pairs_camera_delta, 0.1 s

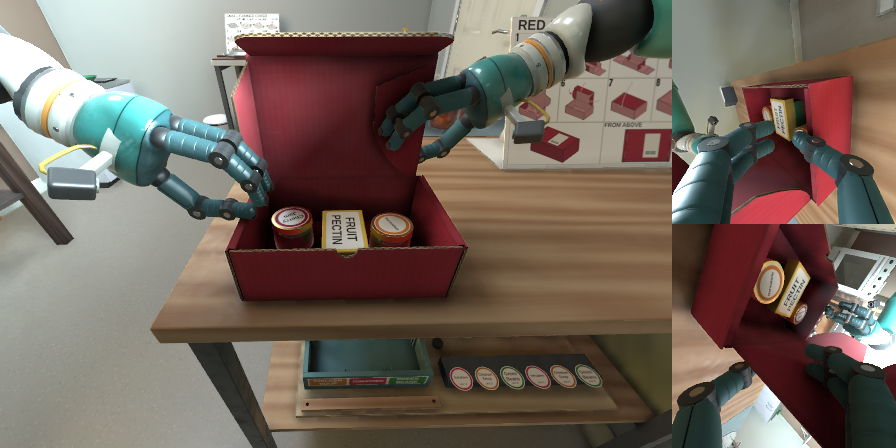R 87 -102 354, -83 46 33, -47 -26 -84, 47, tips 0 -33 145, 12 30 146, -12 32 147. L -93 -27 289, 82 44 36, -56 54 62, 19, tips 0 18 145, 12 -18 146, -12 -18 147. Base. Head -4 37. Camera 258, 0 -80 -60

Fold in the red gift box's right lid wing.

R: position x=-1 y=+0 z=+1 rotation rx=-0.1 ry=+0.1 rz=+0.0 grip=-12 thumb thumb_x=+0 thumb_y=+8 thumb_z=-1 index index_x=+0 index_y=-6 index_z=-1 middle middle_x=+0 middle_y=-6 middle_z=-1 | L: position x=+0 y=+6 z=+4 rotation rx=-0.5 ry=+0.0 rz=+0.2 grip=+27 thumb thumb_x=+0 thumb_y=+27 thumb_z=+4 index index_x=+0 index_y=+0 index_z=+1 middle middle_x=+0 middle_y=+0 middle_z=+0 | base forward=+0 left=+0 turn_left=+0.0
